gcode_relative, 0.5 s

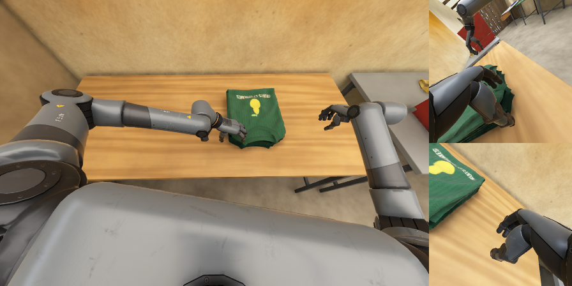R 589 -442 141, 0 1 -100, 99 13 0, 38, tips 17 19 124, 26 74 124, 6 74 124, -15 74 121. L 456 -21 102, 3 -14 -99, -18 97 -15, 80, tips 17 2 123, 28 -95 125, 6 -95 125, -17 -95 121. Base. Head 9 62. Camera 114 9 691, 46 7 -88, 16 -99 0

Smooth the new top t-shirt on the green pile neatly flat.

T2 G91 G1 X-4.6 Y40.3 Z19.4 A-3.5 B-0.3 C0.6 S79.7
